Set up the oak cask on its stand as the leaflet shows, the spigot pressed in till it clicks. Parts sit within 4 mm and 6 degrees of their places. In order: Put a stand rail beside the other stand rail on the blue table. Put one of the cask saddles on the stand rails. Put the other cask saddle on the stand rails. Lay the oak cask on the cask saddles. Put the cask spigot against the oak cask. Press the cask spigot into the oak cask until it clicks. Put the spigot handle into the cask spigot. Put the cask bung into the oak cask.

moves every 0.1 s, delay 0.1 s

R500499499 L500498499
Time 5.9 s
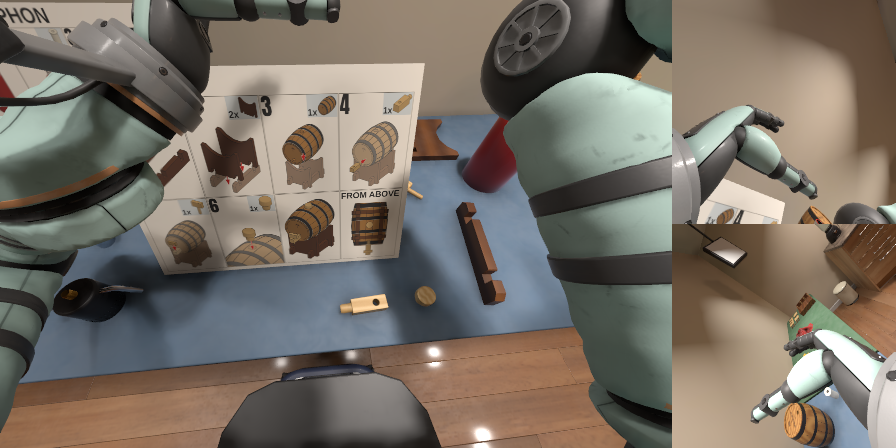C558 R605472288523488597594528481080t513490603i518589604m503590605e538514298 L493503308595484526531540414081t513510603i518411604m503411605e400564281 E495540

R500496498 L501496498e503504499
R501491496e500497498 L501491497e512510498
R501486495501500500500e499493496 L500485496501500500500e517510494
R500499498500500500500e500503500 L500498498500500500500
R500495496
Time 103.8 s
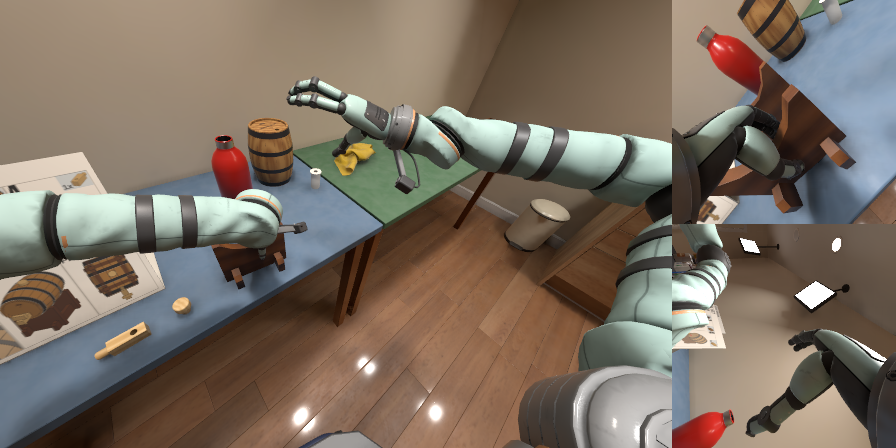C543 R493532344420547538442423474080t513479598i518599598m503600599e605524299 L462601338499600499552500415035t512485604i517437606m503437606e417535273 E476532

L500465498
L499470499
L499478499
L499488499
hold
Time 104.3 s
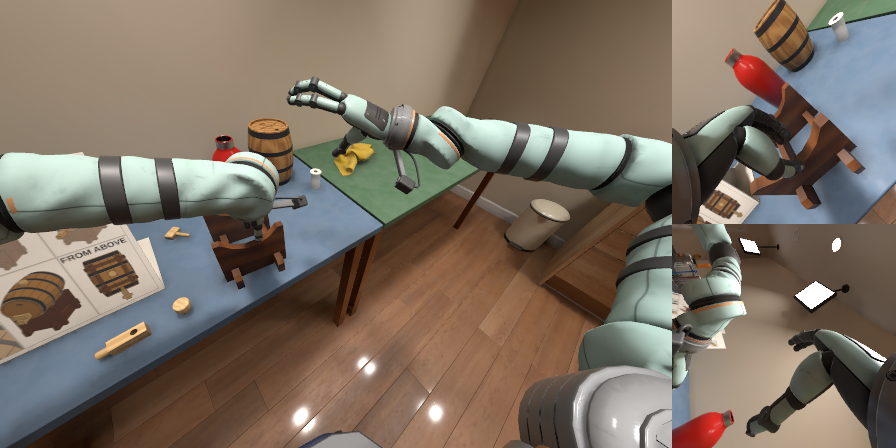C543 R493532344420547538442423474080t513479598i518599598m503600599e605524299 L462586338499600499552500415035t512485604i517437606m503437606e417526271 E476532

hold
hold
L500497498
R500493497e499499501 L500493498e504494499
R500486497e500495501 L500486498e505488497
R500479496501500500500e499489500 L500478497501500501500e506484495
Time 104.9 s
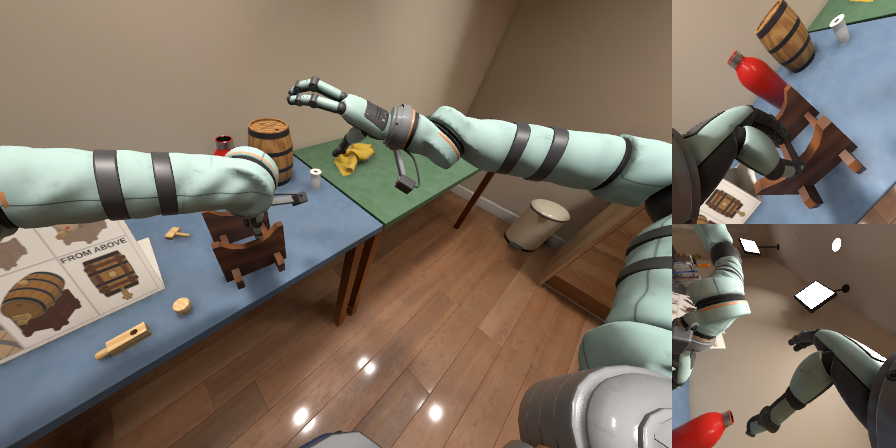C543 R493532344420547538442423474080t513479598i518599598m503600599e605524299 L462585338499600499552500415035t512485604i517437606m503437606e417525271 E476532

R501474496e499485500 L500474497e506483495
R500471497e498482500 L500472498e506482494
R499473499e497481500 L500473499e506481494
R499479499e497484500 L499480499e505485495
R499483499e498486501 L499483499e504488496
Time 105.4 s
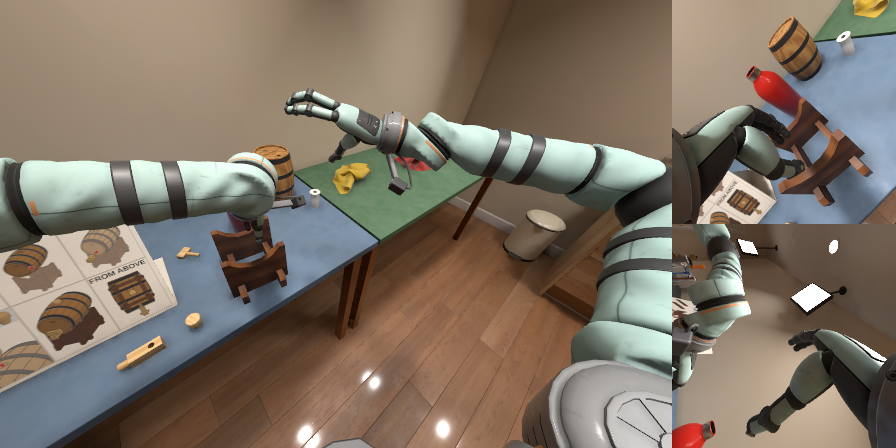C540 R490531350420546538442423473080t513479598i518599598m503600599e601528306 L459584345498600500553501415035t512485604i517437606m503437606e417527274 E476532

R499480500e498483500 L499480499e505486496
R499477499e497481500 L500477498e505484495
R499478498e497481500 L499478498e505485496
R499479498e497482500 L499480498e505486496
R499479499e497483500 L499480499e505486497
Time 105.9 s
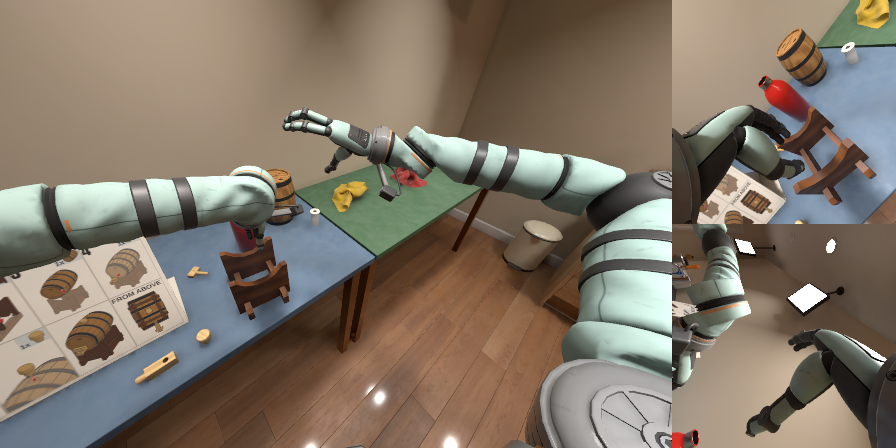C537 R487534357420547538442423472080t513479598i518599598m503600599e598532311 L455587351498600500553501415035t512485604i517437606m503437606e416532277 E476532

R499482500e497485500 L499482500e505489498
R499485500e497488501 L499485500e504493498
R499488500e498489501 L499488499500500499500e504494498
R499494500499500500500e499495502 Le502499500
R499499498 L500499498500500500500
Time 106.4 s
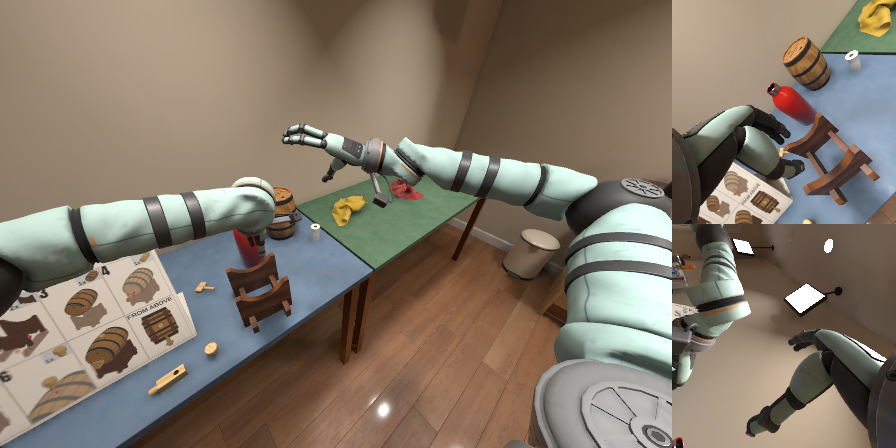C535 R485538362420547538442423472080t513479598i518599598m503600599e595536315 L453591356499600500553500415035t512485604i517437606m503437606e416537280 E476532

hold
hold
hold
hold
B501497502
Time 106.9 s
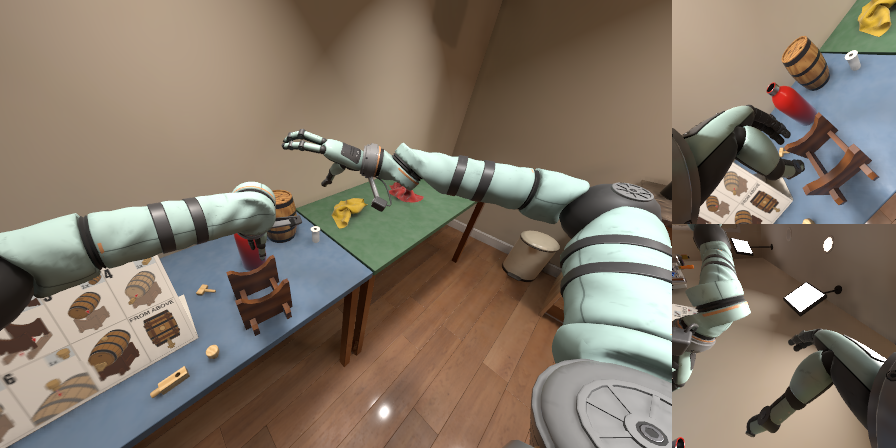C535 R484539362420547537442423473080t513479598i518599598m503600599e595537316 L453592356499600499553500415035t512485604i517437606m503437606e416538280 E476532

B505491506
B509483511
B513475516
B517468521
R504499503 B521462525
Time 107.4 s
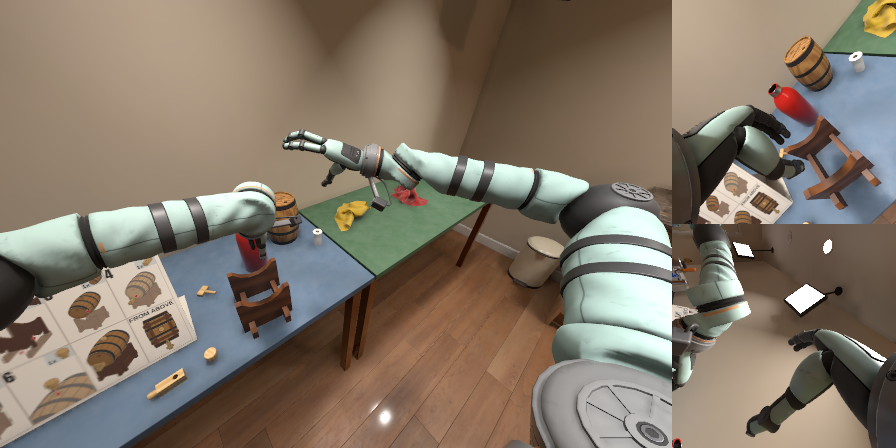C535 R484538363420547537442423473080t513479598i518599598m503600599e596537318 L453591357499600500553500415035t512485604i517437606m503437606e417539282 E476532

B524457529
B526452532
B529448535
B531444538
B533442540
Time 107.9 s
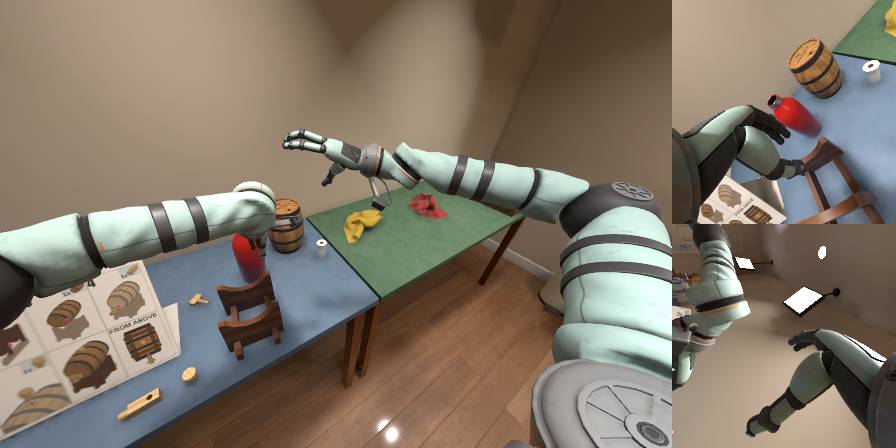C535 R484538363420547537442423473080t513479598i518599598m503600599e595537317 L453591356499600500553500415035t512485604i517437606m503437606e416539281 E476532

B534441540
L499499499 B534440540
B533439540
B533441540
B532444538
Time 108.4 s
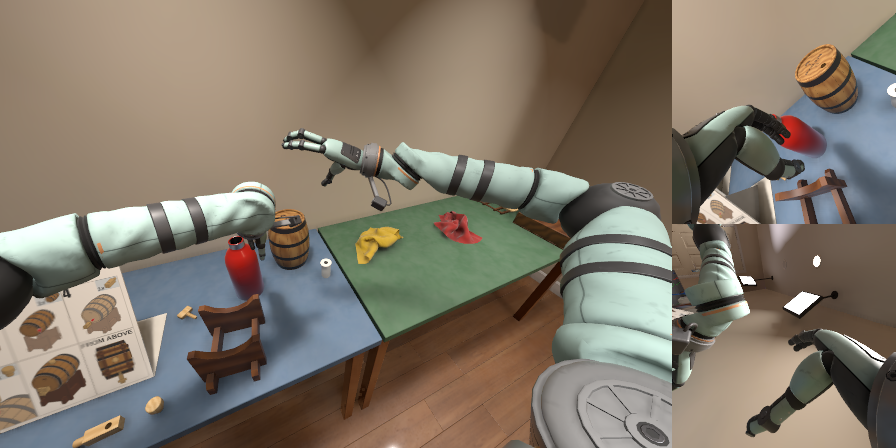C535 R484539363420547537442423473080t513479598i518599598m503600599e594537316 L453592356499600499553500415035t512485604i517437606m503437606e415538280 E476532

B529447535
B527451533
B525456530
B521461526
B517468521
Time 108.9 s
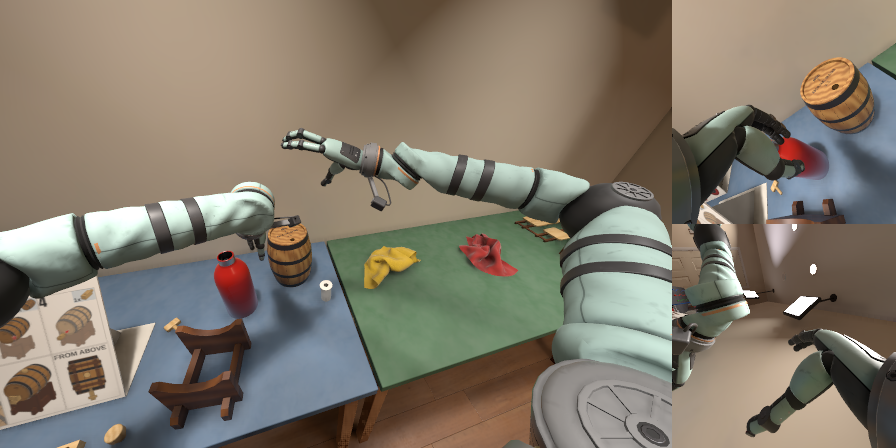C535 R484539362420547537442423473080t513479598i518599598m503600599e594537316 L452592356499600499553500415035t512485604i517437606m503437606e414538279 E476532

B514475517
B510482512
B506489507
hold
hold
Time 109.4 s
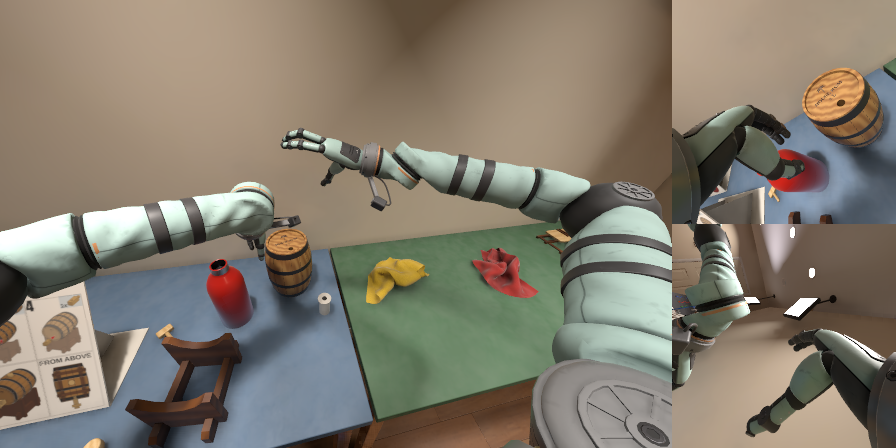C535 R484539362420547537442423473080t513479598i518599598m503600599e594537315 L452592355499600499553500415035t512485604i517437606m503437606e414538279 E476532

hold
Lt507497501i501494500m500498500
Lt528484497i501481499m500487501
Lt543466486i503457488m500463499
Lt539450471i504452479m500448489
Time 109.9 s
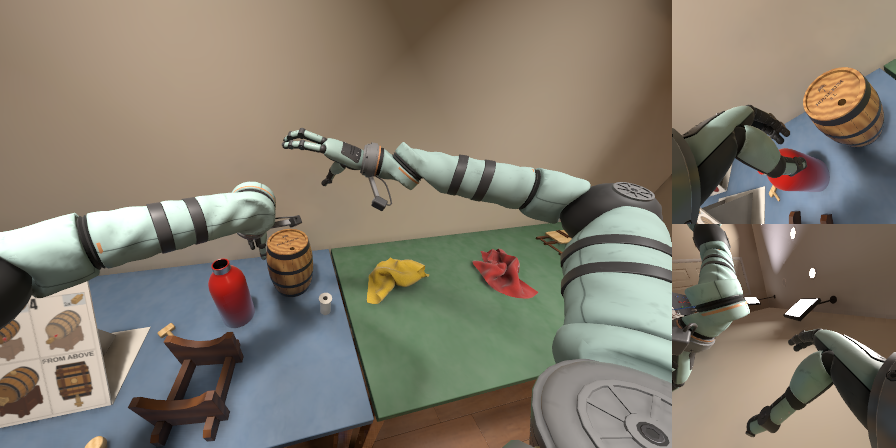C535 R485538363420547537442423473080t513479598i518599598m503600599e595537317 L453592356499600500553500415037t521481605i518430606m503434606e416538281 E476532

Lt514444462i504464479m501450480
Lt491456469
Lt487474481i501493493
Lt490490494i500497496m500495494
Lt495497499
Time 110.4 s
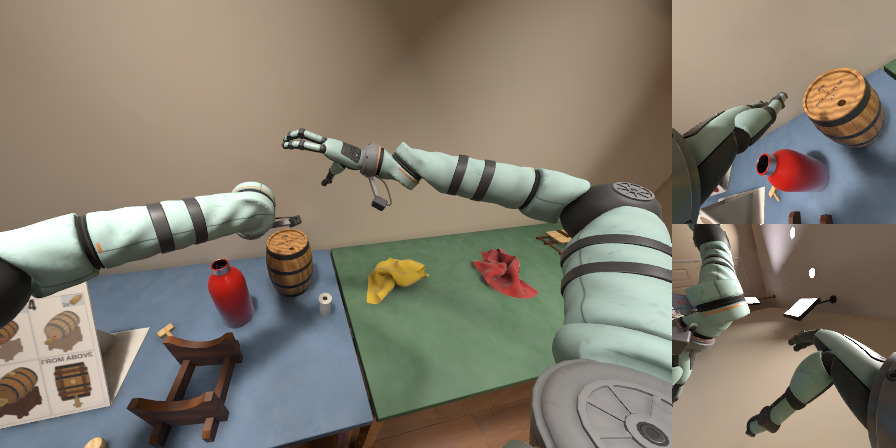C535 R484538362420547537442423473080t513479598i518599598m503600599e595537316 L453592356499600500553500415026t551416565i522381584m504374588e416538280 E476532

Rt507505502i500502499 Lt497499500m500498498
Rt533526504i501507496m500505499
Rt551553494i503516489m500517495
Rt546575477i504514489m500525489
Rt513582463i504514487m501523488
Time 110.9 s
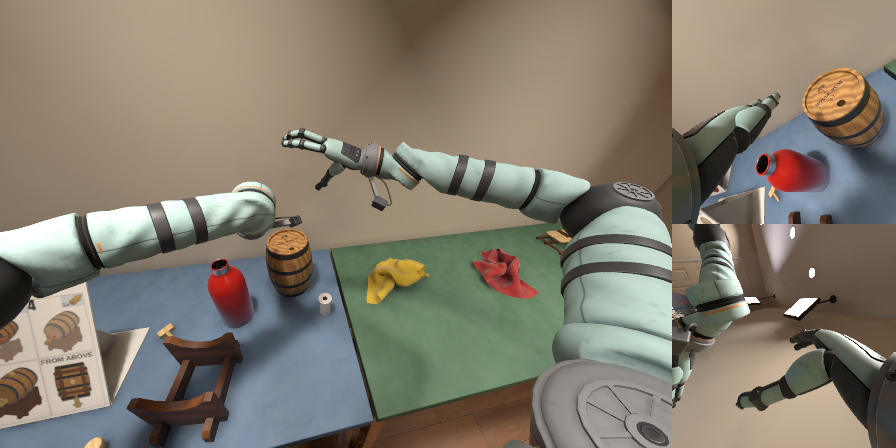C535 R484538362420547537442423473080t543500602i519607594m503606598e595537316 L453592356499600499553500415025t547413563i522380581m504371585e415538280 E476532

Rt486564467
Rt477536482
Rm500501498
Rt490505499m500500499
R500501499498501500500 L499499498502501497500
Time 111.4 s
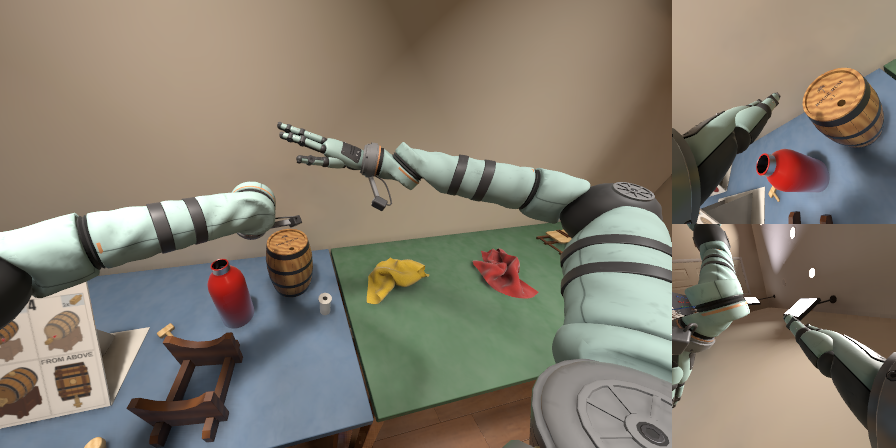C535 R484538362420547537442423473027t551585563i523620582m504628587e595537316 L453592356499600499553500415025t547413563i522380581m504371585e416538280 E476532

R501504500494502500500t497501500m500499500 L498499499504503493500
R502506501491503499500m500499500 L498500500505504489500
R503507502489503499500m500503496e501494498 L498501500506504487500
R506509503488503500500m500504495 L498502501507504486500
R510510504487504500500 L498503502508504484500
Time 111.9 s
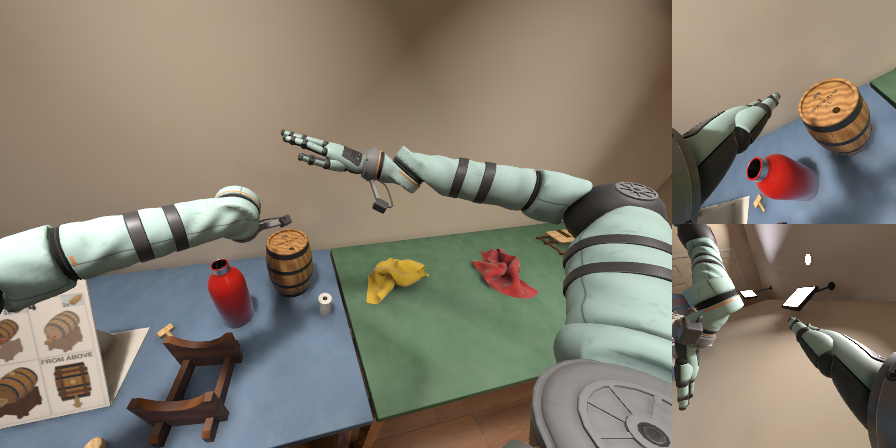C535 R486542364422552534441421485023t546587563i523620581m504624591e595536315 L453592357514599506549499413025t547413563i522380581m504371585e408542277 E476532

R513512505485505499500 L499504503509503484500
R515512506485505500500 L499504503509503484500
R518512507485505500500 L498505504509502484500
R519514508484505500500 L498506504510501484500
R520514508483505500500m500499500 L499506504510500485500
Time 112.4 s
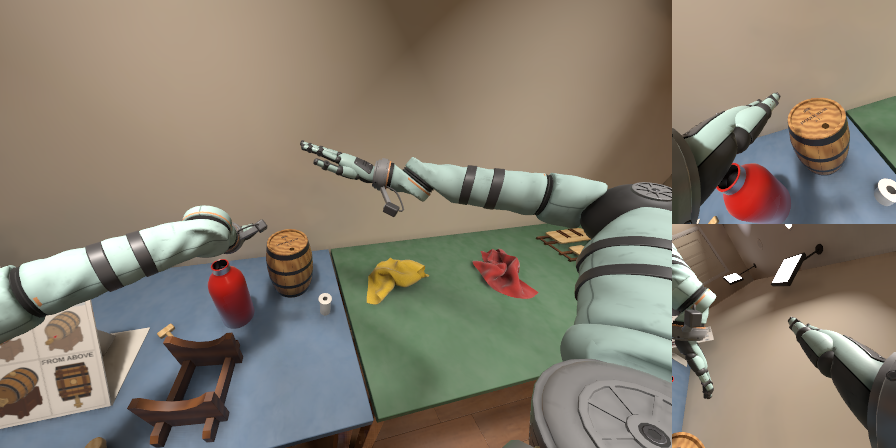C535 R494550367424560525441420513024t546587563i523620581m504626589e599535312 L453595360542588520543499410025t547413563i522380581m504371585e398553271 E476532

R521515508482505500500m500503496 L500506505509500485500
R522515508483505500500 L499506505509499486500
R521515508483505500500 L499506505509498487500
R520515508483506500500 L500506505508497487500
R518515508483506500500 L500506504507496488500
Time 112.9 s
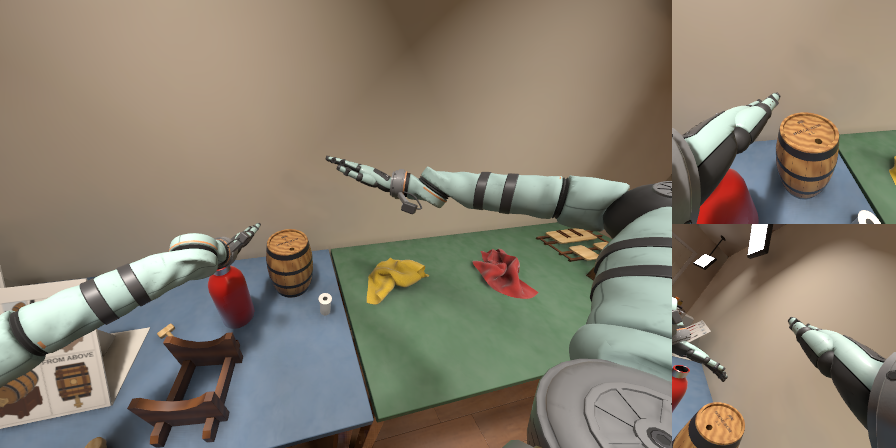C535 R506559372425565511445429544024t546587563i523620581m504626589e602533309 L454598364564569534544503410025t547413563i522380581m504371585e394567266 E476532

R516516507483505500500m500499500 L501506504507495488500
R515516506483505500500 L501505504506494489500
R513516506483506500500 L501504504505493490500
R510516505483506500500m500505494 L501504503504493490500
R507516504483506500500 L500504502503493490500
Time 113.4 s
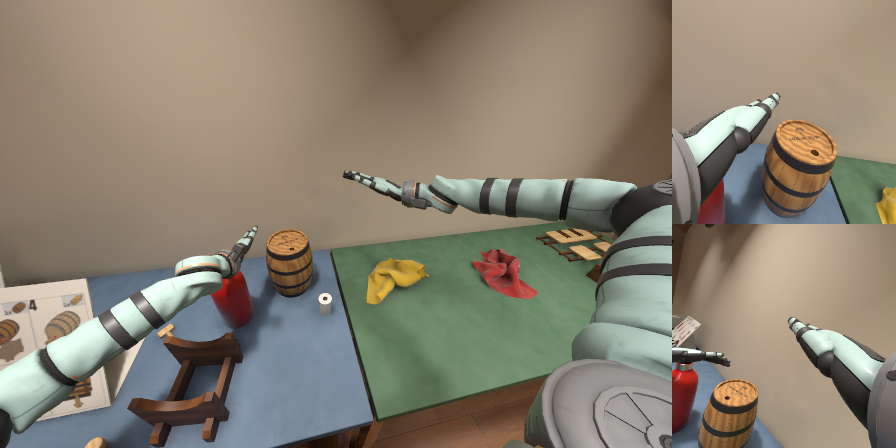C535 R515569377425566497451448570022t546587563i523620581m504623592e602532308 L455601367572550547554503416025t547413563i522380581m504371585e398582263 E476532

R505516504484506500500 L500503502502492491500e513521497
R502516503484506500500 L500502502501492491500
R499516502483507501500e490496508 L501501501500491491500
R497516502483507501500m500499500e487494510 L501500500499491491500
R494516501484506500500m500502497 L501500500498491491500
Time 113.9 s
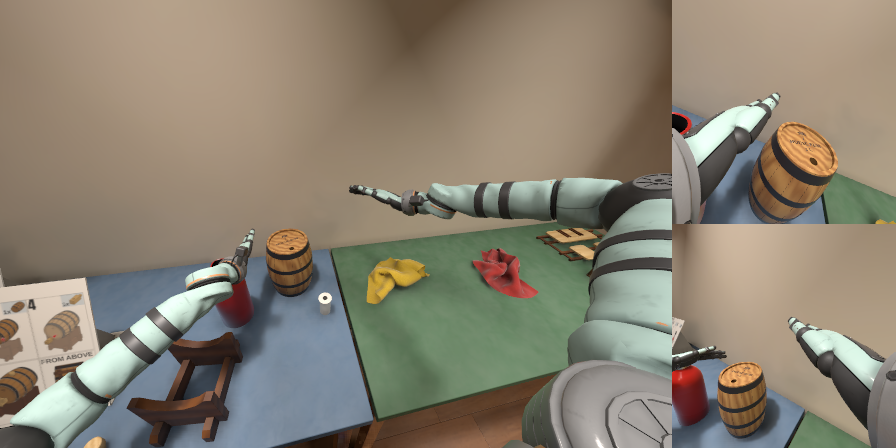C535 R517578379423561484461474588024t546587563i523620581m504626589e599531310 L455603369572536559565494424025t547413563i522380581m504371585e405594260 E476532

R491516500484506500500m500503496 L501500499496491492500
R489516500483507500500 L500499499495491492500
R486516499483507500500 L501498499494491491500
R484516498484506499500 L501498498493492490500
R482515498484506499500 L500498497491492490500
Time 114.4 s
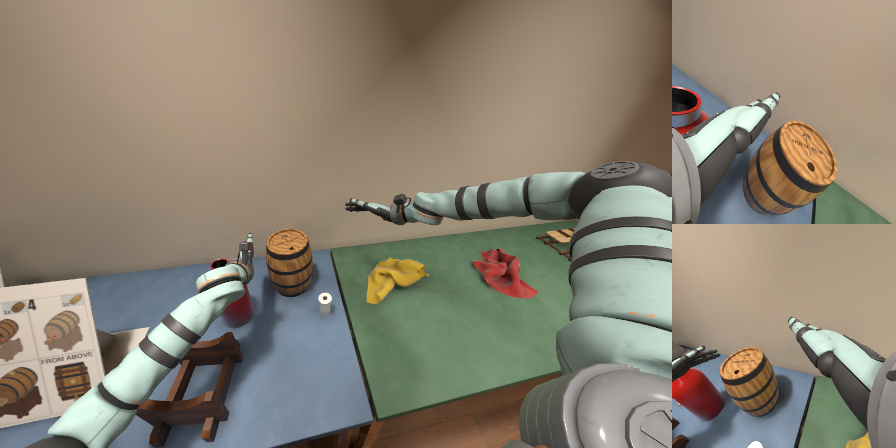C535 R512588380419554475473504596024t546587563i523620581m504626589e592529316 L456603370567530568575477438025t547413563i522380581m504371585e413600260 E476532

R481515498484507500500m500499500 L500497497490492491500e510498506
R480514498484507500500m500503497 L501496498489492490500
R480514498484507499500 L500496498489493489500
R480513498484507499500 L500497497488494489500
R480512498485506500500m500500499 L499497497487495489500
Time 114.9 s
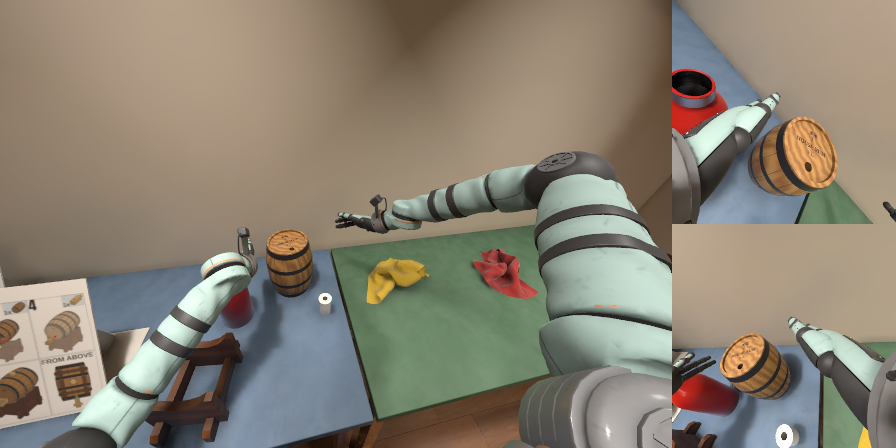C535 R502597379416545470485534593024t546587563i523620581m504627588e579528323 L456603370562531572575451456025t547413563i522380581m504371585e419600262 E476532

R482511498486506499500m500500499 L499498498487496489500
R483510498486505499500 L500498498487496488500
R485509499486505499500m500499500 L500498498487497488500e504489511
R487508500487505499500m500503496 L499498498487498488500
R490506500489505499500 L499498498488499489500
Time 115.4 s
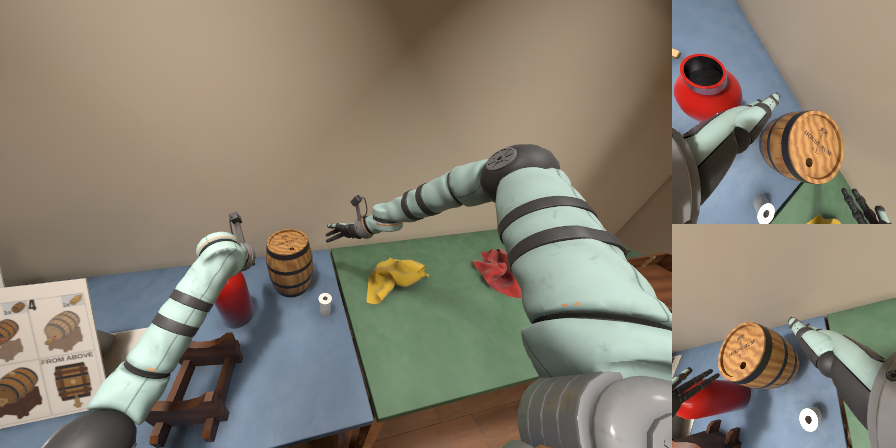C535 R492604379413536467494560580023t546587563i523620581m504625590e565528328 L456603369564535569564427477025t547413563i522380581m504371585e423597267 E476532

R492505500490504499500 L499498499489500490500
R494504499491503500500 L499499499491500491500
R496503500493503500500 L499499499492499492500
R498501500496502499500 L499499499495500495500
hold
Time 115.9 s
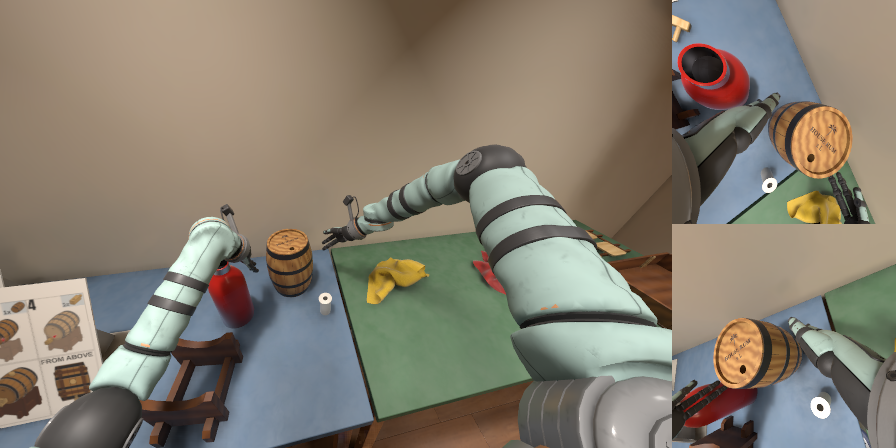C535 R488607380411531467500574568023t546587563i523620581m504626589e556529330 L456603369570535563549413494025t547413563i522380581m504371585e425592271 E476532

L500498498500500500500
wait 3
Rm500499500
R500498499m500503496
hold
hold
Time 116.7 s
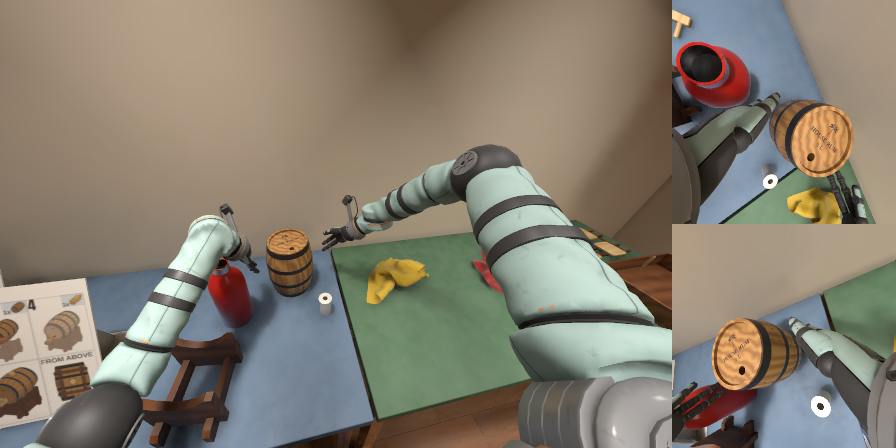C535 R488607380411531467501575567023t546587563i523620581m504625591e555529330 L456603369570535562548412495025t547413563i522380581m504371585e425591271 E476532

R493508501 L499509502
R486517504m500499500 L500520507
R481520504500501500500m500502497 L502524510
R480519503m500503496 L504523512
R481515500 L507518511
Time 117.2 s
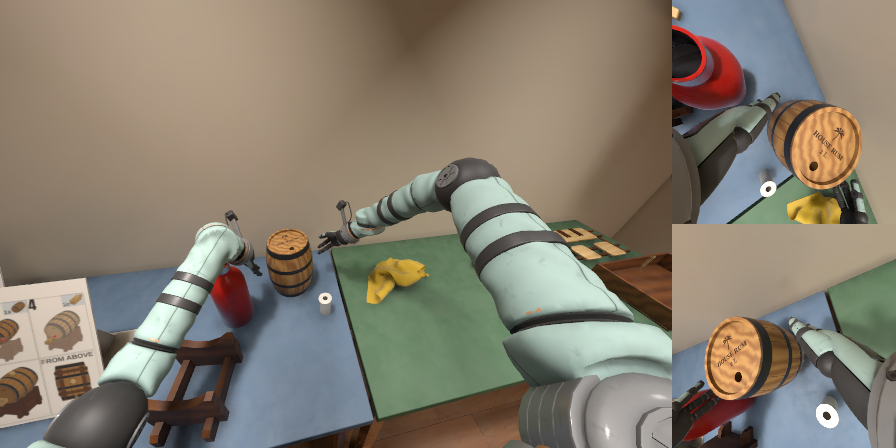C535 R483614382411531467501575567023t546587563i523620581m504625591e550535331 L457610372570535562548412495025t547413563i522380581m504371585e427591272 E476532

R484510497 L508511508500500501500
R488504495 L508505505
R491500494 L507500504
R491499493 L506499502i500501501
R490499492m500497503 L507498503i500501501e504489506
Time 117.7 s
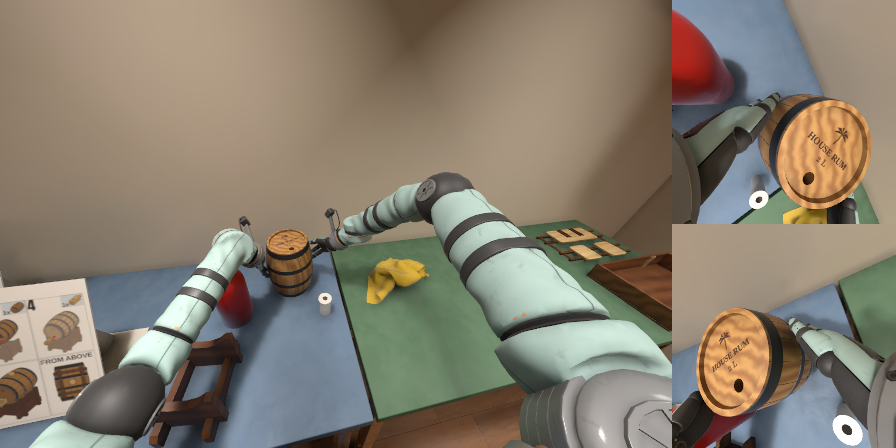C535 R476619382411532468502574567026t546587563i523621580m504629585e545540332 L460617378570536561549413496026t547413563i522379580m504369583e432586275 E476532

R489498491m500499501 L508498504i500501502m500503504e503488507
R487498491i499497504m500496503 L509498504501501498500i500503505m500504505e505488506
R486499490t500501500m500496504 L511498504t499500500i500505507e507489506
R486499489i499496505m500495505 L512497504t499500501i500507509m499507509e508489505
R487499489m500494506
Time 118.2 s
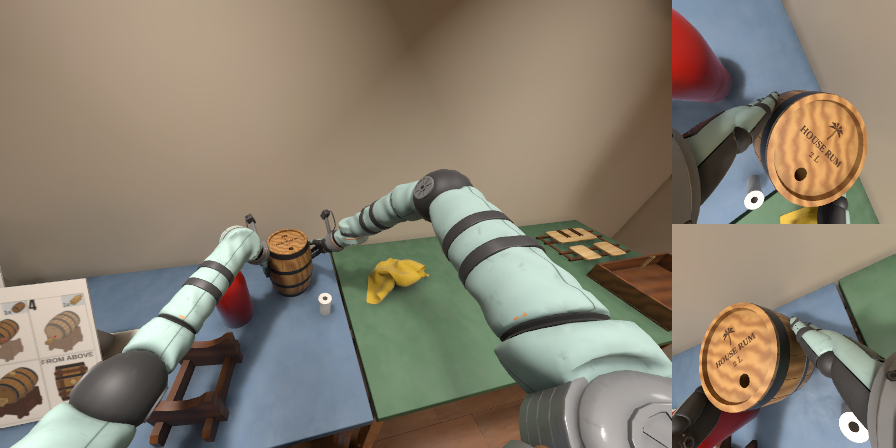C535 R474620381410534471506573568028t546588561i523625575m504634579e543539332 L462617380568539562551414497030t547412560i523374574m504364576e433581278 E476532

Rt501498502i500495507m500493507 Lm499509512
Rt502498503i500493510m500491508 L511497501m499510513
Ri500492510m500491509 Li499509511m499512514
Ri500490513m500491509 Lt499502504i499510512m499513516
Rt502497505i499488514m500490511 Li500511513m499513516
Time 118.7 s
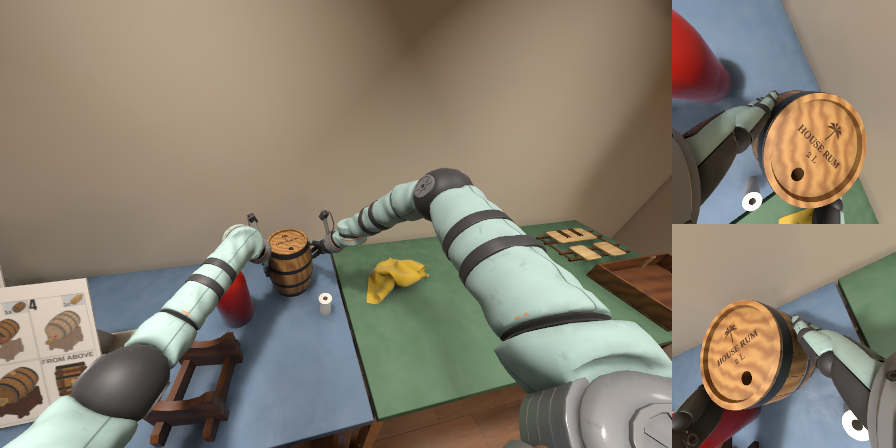C535 R473620381410534472507573568028t546590558i523627573m503634576e544539332 L463618381567540562552414498030t547411560i523374573m504364576e434580279 E476532

Rt502496506m500490512 Lt499502504i500511513m499515517
R489498491i499487515m500489513 L510496500t499502505i500512514m499516518
R489496491t502495506i499486516m500489513 L510494500i500513515m499516518
R488492490t503495506i499485516m500488514 L510490500t499502505i500513515m500517519e499496502
R488487489t503495506i500485517m501488514 L511486500i500514515m500518519e497494502
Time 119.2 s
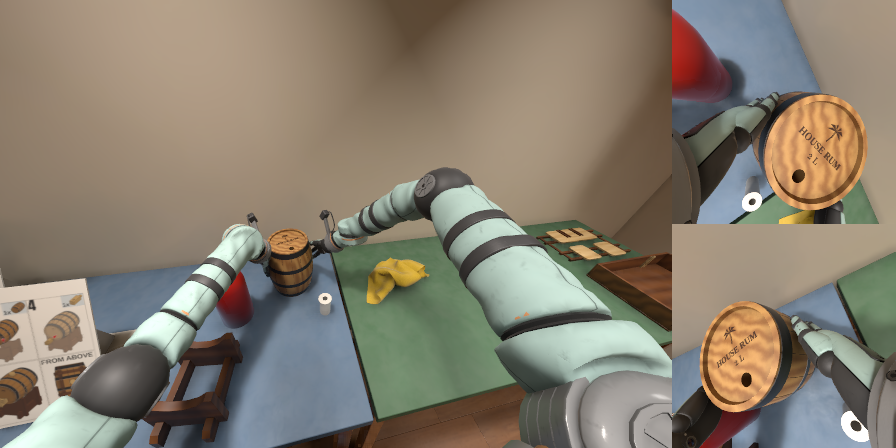C535 R474619381410534473507573568028t546589560i523626574m503633578e544538332 L462617380567540562552415499029t546412562i522375576m503366578e434580279 E476532

R488483489t501496507i500484517m502487515 L511481499t500503504i500515516e499494502
R489482488t501495507i501483517m502487515 L512479498t501503504i501516516m501521520
R489486488t502495507i501483517m502487515 L513483498i501516516m501522521
Rt503495506i501483517m503487515 L514488499i501517517m502521520
Ri501483517 Lt501502502i501518517m501522520
